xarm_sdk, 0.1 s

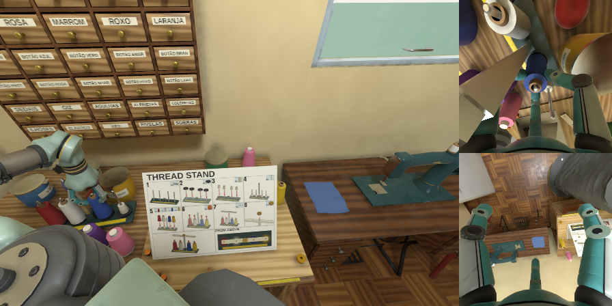R 336 -336 1405, 0 0 -100, 0 100 0, 142, tips 0 -82 147, 71 41 147, -71 41 147. L 163 695 966, -6 8 -100, 65 76 2, 33, tips 0 25 146, 20 -12 146, -22 -12 146. Base. Camera 93 50 1537, 63 43 -65, 57 -82 0
right.set_servo_cartesian([336.2, -336.4, 1405.2, -179.9, -0.2, 180.0])
right.set_gripper_position(850)
right.move_thumb(0.0, -81.8, 146.7)
right.move_index(70.7, 40.8, 146.7)
right.move_middle(-70.7, 40.8, 146.7)
left.set_servo_cartesian([162.8, 694.8, 965.6, 179.1, -5.5, 139.3])
left.set_gripper_position(198)
left.move_thumb(0.0, 24.9, 145.6)
left.move_index(20.3, -12.1, 145.9)
left.move_middle(-21.9, -12.4, 146.0)
base.move(0.0, 0.0, 0.0)

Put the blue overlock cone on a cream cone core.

right.set_servo_cartesian([336.1, -336.4, 1405.2, -179.9, -0.2, 180.0])
right.move_middle(-70.7, 40.8, 146.8)
left.set_servo_cartesian([163.1, 695.3, 958.0, 178.9, -5.5, 139.3])
left.set_gripper_position(110)
left.move_thumb(0.0, 11.9, 140.3)
left.move_index(2.6, -2.7, 137.7)
left.move_middle(-3.7, -1.6, 137.0)
base.move(0.0, -0.1, 0.0)
